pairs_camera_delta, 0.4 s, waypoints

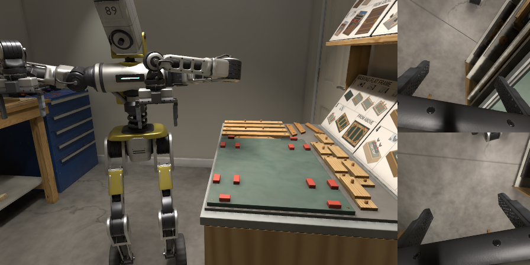R -595 -62 902, 2 96 29, 99 -7 15, 110. L -141 -31 919, 2 96 29, 99 -7 16, 110. Base. Camera 1234, -2 -96 -29

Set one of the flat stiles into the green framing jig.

R: position x=+1 y=+0 z=-1 rotation rx=+0.1 ry=+0.0 rz=+0.0 | L: position x=+2 y=+1 z=+0 rotation rx=+0.1 ry=+0.0 rz=+0.1 | base forward=+99 left=+11 turn_left=+12.9
